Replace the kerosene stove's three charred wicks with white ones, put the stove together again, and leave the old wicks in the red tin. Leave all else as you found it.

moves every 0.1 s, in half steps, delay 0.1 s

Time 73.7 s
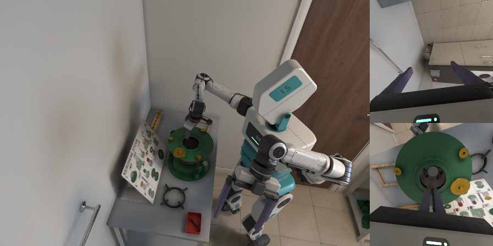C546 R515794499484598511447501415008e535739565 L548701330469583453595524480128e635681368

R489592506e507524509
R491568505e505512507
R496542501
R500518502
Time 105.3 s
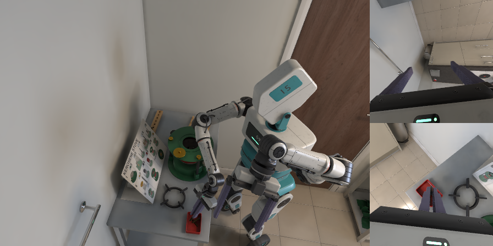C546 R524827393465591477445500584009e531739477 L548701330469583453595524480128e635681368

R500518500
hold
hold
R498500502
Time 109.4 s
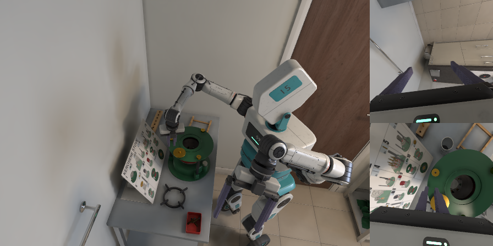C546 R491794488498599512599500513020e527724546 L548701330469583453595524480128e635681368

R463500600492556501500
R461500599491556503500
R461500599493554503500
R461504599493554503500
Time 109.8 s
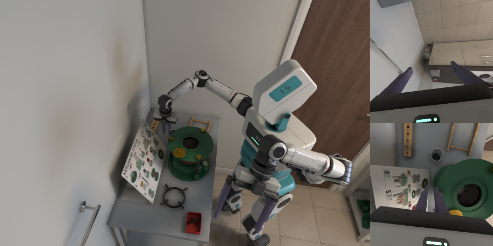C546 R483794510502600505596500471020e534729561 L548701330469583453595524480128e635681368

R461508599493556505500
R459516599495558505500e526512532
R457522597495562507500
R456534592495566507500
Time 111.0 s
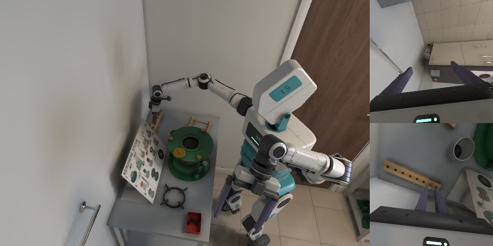C546 R458825560489599499507500400020e539742570 L548701330469583453595524480128e635681368

R494536501
R498518498
R500506498500500500500
hold
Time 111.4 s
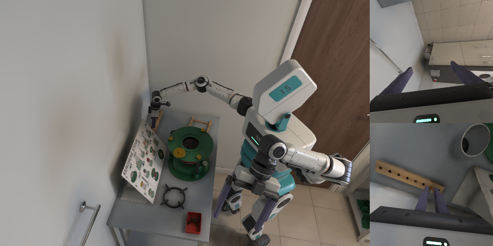C546 R457835561488599499505500400020e536744567 L548701330469583453595524480128e635681368

hold
hold
R496500499
R494504499
R494512499
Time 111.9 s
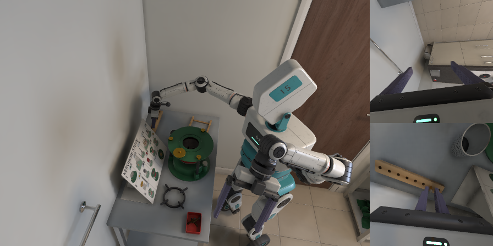C546 R456835561488599499505500400020e536744567 L548701330469583453595524480128e635681368

R496520501
R498524502
R498522502
R498514500
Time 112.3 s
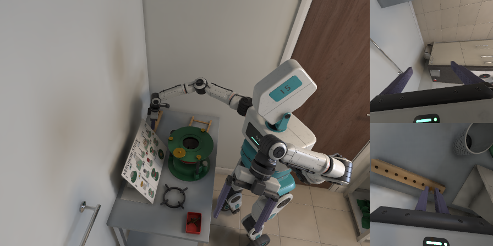C546 R456839561488599499505500400020e535746565 L548701330469583453595524480128e635681368

hold
hold
R500498500500502500480
hold
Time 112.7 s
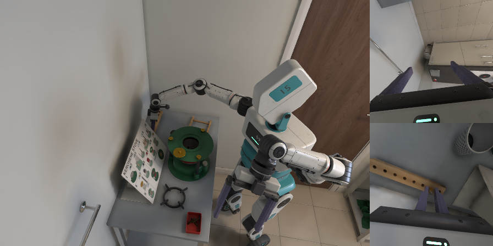C546 R455840561488599499505500400020e534747564 L548701330469583453595524480128e635681368

hold
hold
hold
hold
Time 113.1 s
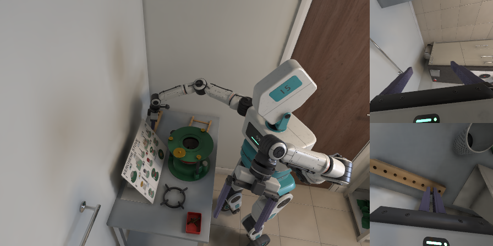C546 R455840561488599499504500400008e534747564 L548701330469583453595524480128e635681368

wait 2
R500486500
R500468500
R500442500
R500420498500498500500
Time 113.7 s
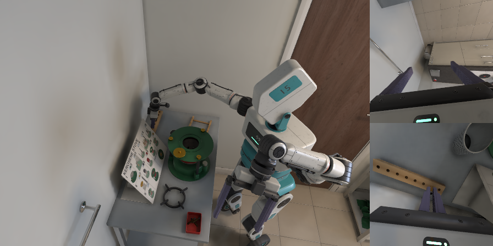C546 R455836561488599500504500400008e535746565 L548701330469583453595524480128e635681368

R502402498500492500500
R505392495500484498500
R512392488500462498500e514466512
R521398479500438498500
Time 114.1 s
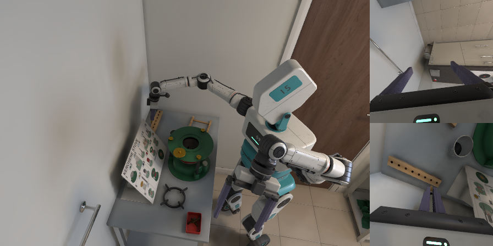C546 R456814560488599498514500401009e538740569 L548701330469583453595524480128e635681368

R529410470500418500500
R536424465500408500500
R543436458500404498500
R550444451500404498500
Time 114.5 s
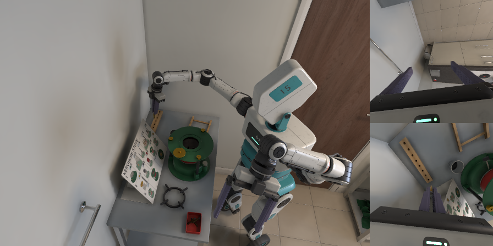C546 R463795553491599492569500428009e542735573 L548701330469583453595524480128e635681368

R559454444500404498500e515490510
R566462439500404500500
R573472432500404498500
R577480429500404498500
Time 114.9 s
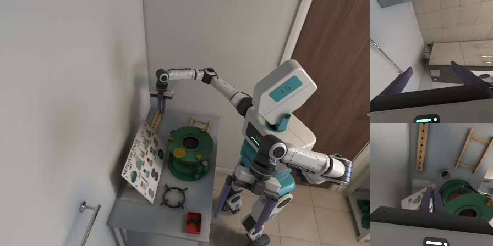C546 R476785541498599489600501492009e545734575 L548701330469583453595524480128e635681368

R582488425498408498500
R585494422498412498500
R585498422498414498500e497492495
R583502421498412498500e490486488
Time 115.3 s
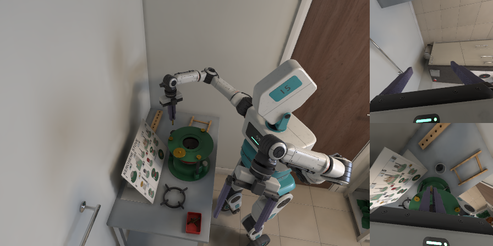C546 R494783524506599491582500558009e546735576 L548701330469583453595524480128e635681368

R583502421498412498500e484486483
R582502423498412498500e481484479
R580504425498414498500e476482472
R578510427498420498500e473478466
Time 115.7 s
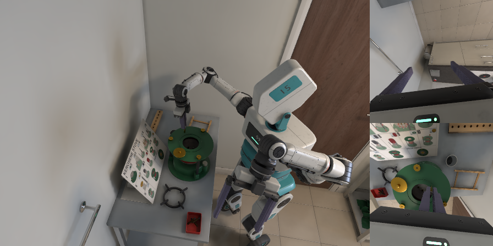C546 R512783508511599497529500596009e544731573 L548701330469583453595524480128e635681368

R565528441498432498500
R551552457498446498500
R534580477498466498500
R521598493498482500500
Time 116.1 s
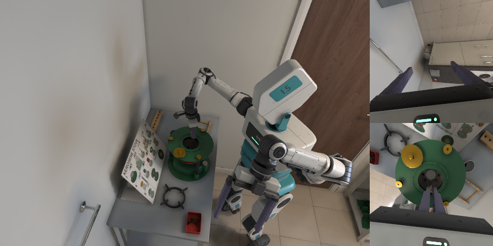C546 R525791497512599503481499598009e539729567 L548701330469583453595524480128e635681368

R516602500
R514594502
R510570501500500500500e496514497
R504544501
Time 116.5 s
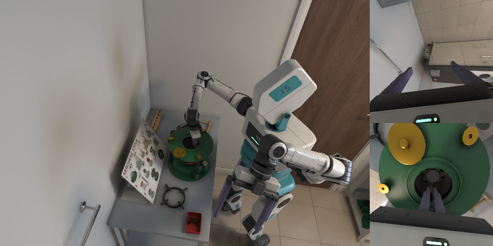C546 R528812497512599503477500597009e537736568 L548701330469583453595524480128e635681368

R500520500
hold
hold
hold
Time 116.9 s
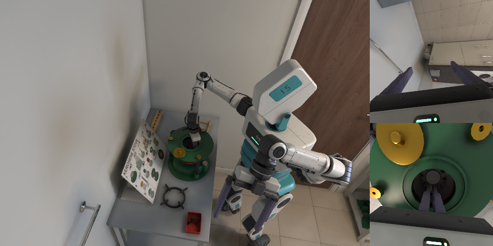C546 R528816497512599503476500597009e537737567 L548701330469583453595524480128e635681368

hold
R504500503
R506504503
R504512503
R502522500
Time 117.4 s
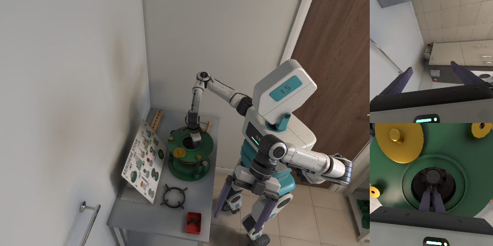C546 R529816497512599503476500597009e537737568 L548701330469583453595524480128e635681368

R500530500
R500536500
R500532500
R500524500
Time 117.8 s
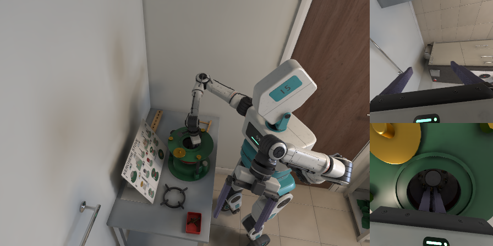C546 R529823498512599503476500597009e537739567 L548701330469583453595524480128e635681368

R500512500
R500504500
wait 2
R500500500500500500510
R500500500500500500508
hold
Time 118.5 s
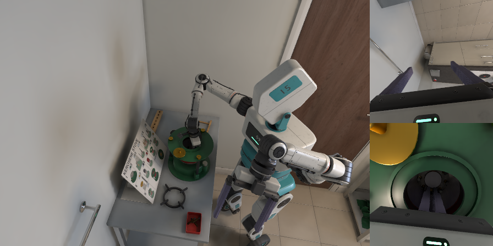C546 R529826497512599503476500597009e536740566 L548701330469583453595524480128e635681368

hold
hold
hold
hold
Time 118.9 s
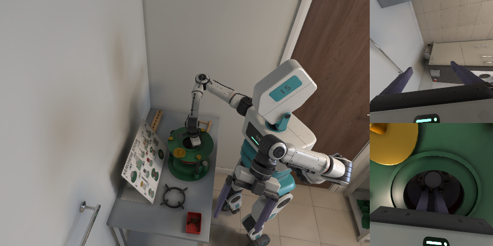C546 R529826497512599503476500597017e536740566 L548701330469583453595524480128e635681368

hold
hold
R498488500
R496470499
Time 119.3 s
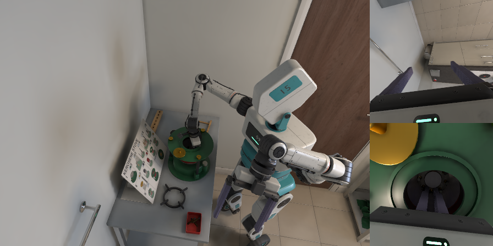C546 R529826497512599503476500597017e536740566 L548701330469583453595524480128e635681368

R488446498
R481426495
R479410495500502500500e503466496
R480404497
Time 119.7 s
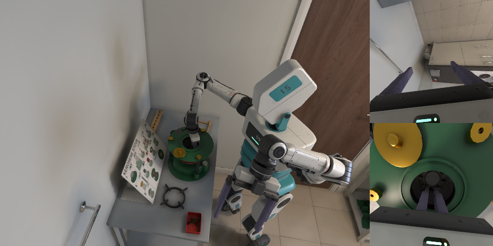C546 R527815497512599503476500597017e537737567 L548701330469583453595524480128e635681368

R481414505500504500500
R481434517500508502540
R474460541500512502540
R462480563500516502540
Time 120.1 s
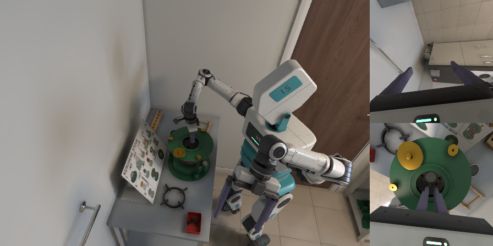C546 R522796498511599502480500598017e539732568 L548701330469583453595524480128e635681368

R452494578501518504540
R448500587501518504540
R446502591501518504540
R446502591501520506521
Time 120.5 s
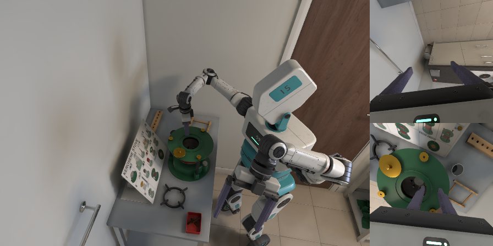C546 R513794514509600500493500600055e547737577 L548701330469583453595524480128e635681368

R446510589501520506500
R449522585501522506500
R456546574501524506500
R465570559503524507500
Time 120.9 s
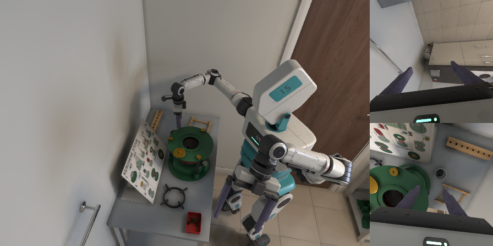C546 R501796534505600499508501600076e554742583 L548701330469583453595524480128e635681368

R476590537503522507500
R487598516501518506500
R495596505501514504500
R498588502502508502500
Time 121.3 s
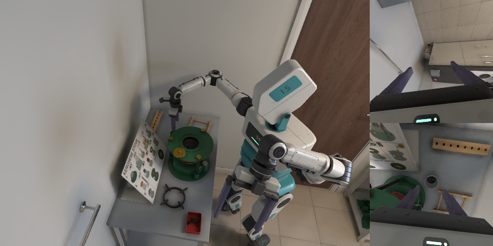C546 R496814543501600499525500597076e557745585 L548701330469583453595524480128e635681368

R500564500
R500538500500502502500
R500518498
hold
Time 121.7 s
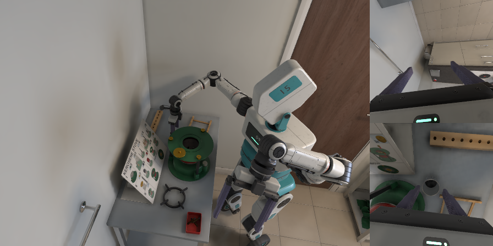C546 R496829543500600500528500596076e556745584 L548701330469583453595524480128e635681368

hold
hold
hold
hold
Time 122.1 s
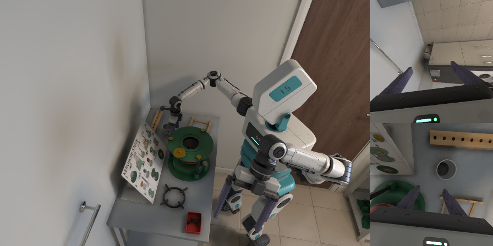C546 R496829543500600500529500596076e556745584 L548701330469583453595524480128e635681368

hold
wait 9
R491498509
R479498521
R464496537
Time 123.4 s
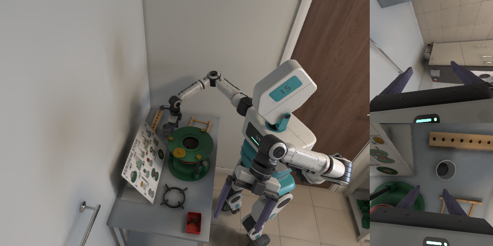C546 R494829544500600500529500596076e556745584 L548701330469583453595524480128e635681368

R450496549
R445498554
R450500549
R467502531
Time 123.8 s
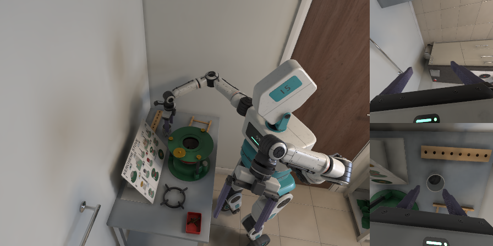C546 R484829555501600500529500596076e553745582 L548701330469583453595524480128e635681368

R486506514
R495504505
R500502502
hold
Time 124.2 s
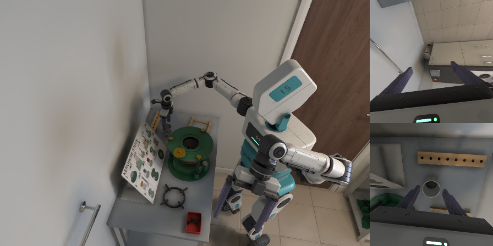C546 R481829558500600500529500596076e550745580 L548701330469583453595524480128e635681368

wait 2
R500510500
R500522500
R500528500
R500526498
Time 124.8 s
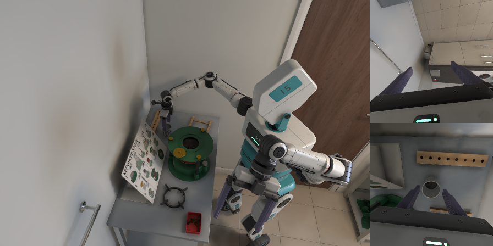C546 R481832558500600500529500596076e550745580 L548701330469583453595524480128e635681368

R500516500
hold
hold
R502500500500500500477
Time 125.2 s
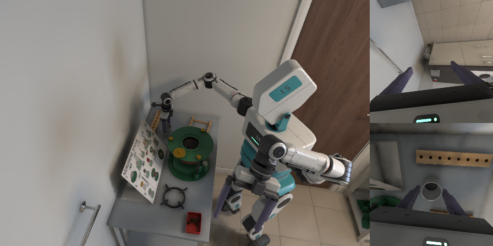C546 R481835558500600500529500596076e549745579 L548701330469583453595524480128e635681368

hold
R500500500
hold
hold
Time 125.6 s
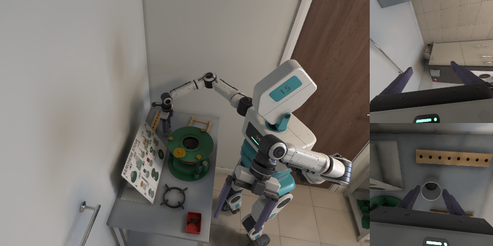C546 R481835558500600500529500596068e549745580 L548701330469583453595524480128e635681368

hold
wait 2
R500488500
R500470500
R500442498
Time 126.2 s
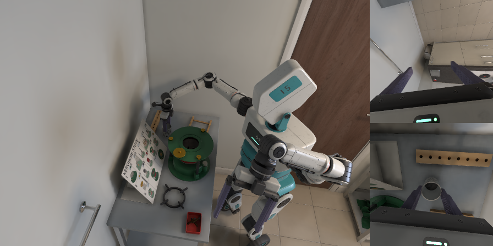C546 R481834558500600500529500596062e550745580 L548701330469583453595524480128e635681368

R498418498
R503404496
R505398493
R510398485
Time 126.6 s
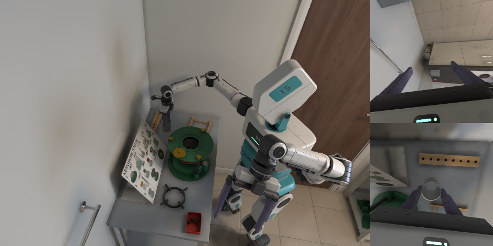C546 R481818557500600500529500596062e552744581 L548701330469583453595524480128e635681368

R515400478
R521404467
R527410456
R535422443
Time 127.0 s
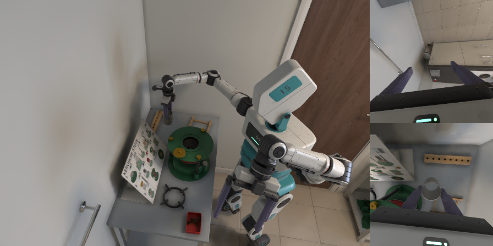C546 R484796552500600500529500596062e552742582 L548701330469583453595524480128e635681368

R542432434e491480491
R548446424e491478491
R553458419
R555470415
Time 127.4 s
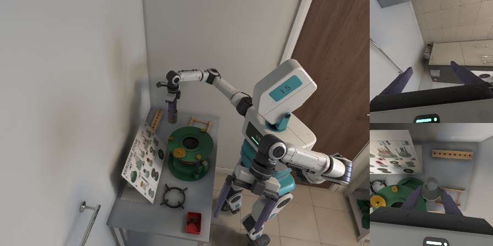C546 R493781538499600500529500596062e551738580 L548701330469583453595524480128e635681368

R556480413
R556492411
R556498409
R556500407
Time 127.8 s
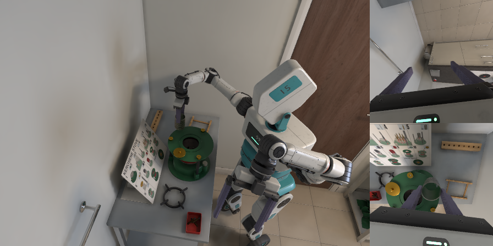C546 R505776520499600501529499596062e547735577 L548701330469583453595524480128e635681368

R556504411e471472465
R550518423
R540534437
R527560457
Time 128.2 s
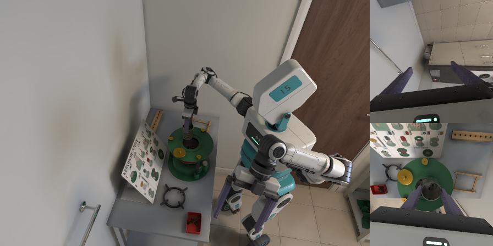C546 R517777501499600501529499596062e540730570 L548701330469583453595524480128e635681368

R513580478
R503590490
R500586498
R500564500
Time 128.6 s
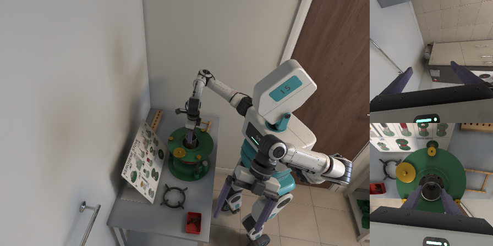C546 R521793495500600500529500596062e538734568 L548701330469583453595524480128e635681368

R500540500
R500518500
hold
hold
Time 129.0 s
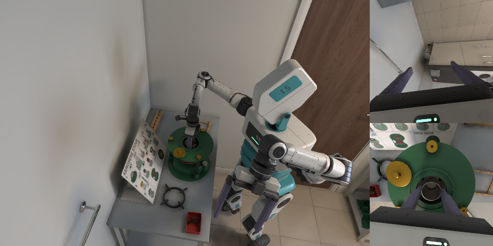C546 R521804495500600500529500596062e538737568 L548701330469583453595524480128e635681368

hold
hold
R500512500e500494498
R500524500
R500530500
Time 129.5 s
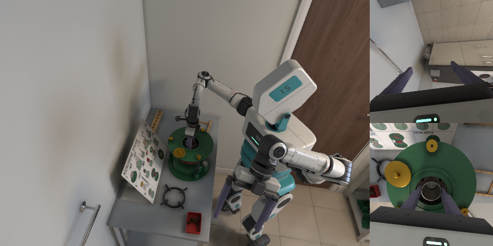C546 R521805495500600500529500596062e538736568 L548701330469583453595524480128e635681368

R500528500
R500518500
hold
hold
